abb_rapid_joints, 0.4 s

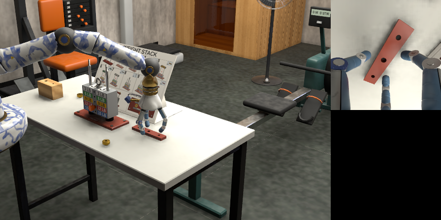R joints 33 65 -18 52 18 65 -49, 534 -404 24, -1 0 -100, 100 1 -1, 68, tips 0 -42 147, 36 21 147, -36 21 147. Torso joints 513. Base. Camera -611 -1532 773, 68 62 -39, 67 -74 0
MoveAbsJ [32.6,65.3,-18.0,52.2,17.8,65.3,-49.0], vmax, fine, tool0;
g_MoveTo 67.7;
Set_thumb [0.0,-42.1,146.6];
Set_index [36.3,21.2,146.6];
Set_middle [-36.0,20.6,146.6];
Set_torso [512.6];
Set_base [0.0,0.0,0.0];

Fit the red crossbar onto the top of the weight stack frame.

MoveAbsJ [32.7,66.3,-17.8,52.3,17.9,64.0,-49.0], vmax, fine, tool0;
g_MoveTo 65.7;
Set_thumb [0.0,-39.1,146.6];
Set_index [33.9,19.6,146.5];
Set_middle [-33.6,19.6,146.5];
Set_base [-0.1,-0.2,0.0];
